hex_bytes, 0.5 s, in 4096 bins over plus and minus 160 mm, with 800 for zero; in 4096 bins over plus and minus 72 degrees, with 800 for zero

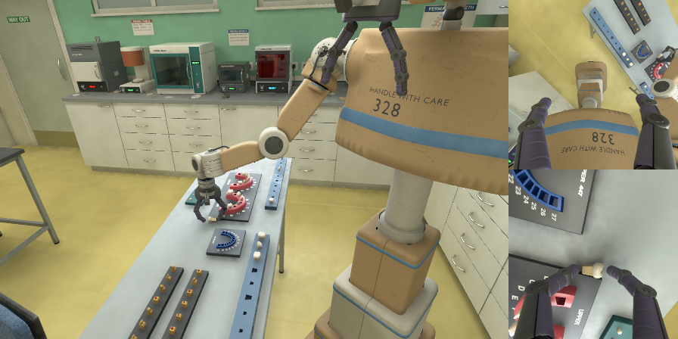R -182 657 868, 1 100 0, -100 1 -8, 41, tips 0 -29 146, 0 29 147. L 187 104 527, 0 100 0, -67 0 75, 126, tips 0 75 146, 0 -74 147. Base. Camera 679, -1 46 89, 100 3 0

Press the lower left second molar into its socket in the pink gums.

80A7F8865800800800C1A80084F8008007C27FF7FC7FB7FF800800800000800800800800800800800800800
